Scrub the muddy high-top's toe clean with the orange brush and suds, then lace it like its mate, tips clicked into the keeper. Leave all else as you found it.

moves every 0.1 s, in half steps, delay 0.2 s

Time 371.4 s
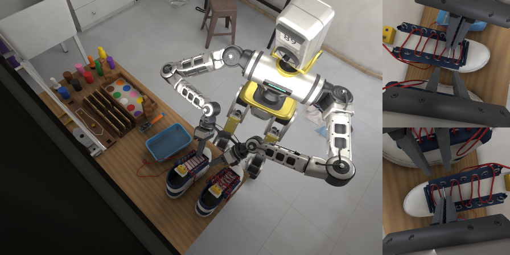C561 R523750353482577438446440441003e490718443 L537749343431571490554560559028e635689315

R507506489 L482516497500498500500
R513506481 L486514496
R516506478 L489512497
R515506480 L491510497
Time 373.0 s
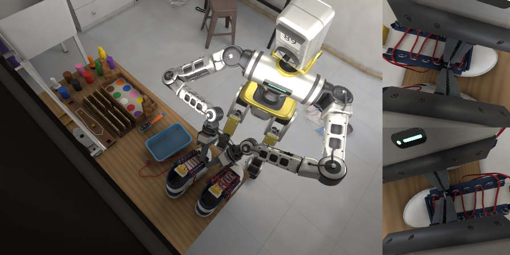C561 R527752348482576438447440441003e492722437 L532753342431571489553561560003e631692316

hold
R500500500500500500510
hold
hold
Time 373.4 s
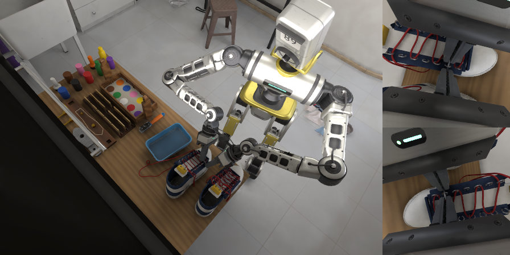C561 R527752348482577438447440440003e492722437 L532753342431571489553561560003e631692316

hold
R501496504 L504502494497498497500
R506484511 L513502483494494494500
R508478512497498499500 L520500479490486489500
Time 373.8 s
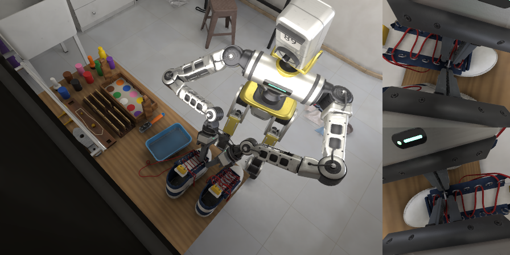C561 R527752348482576438447440440013e492722437 L532753342431571489553561560003e631692316

R510486505493490492500 L523494480483478480500
R513494496489486485500 L522490484480478477500
R520496489486484484500 L521492487483482480500e465470514
R526496483484484484500 L520490491490486489500
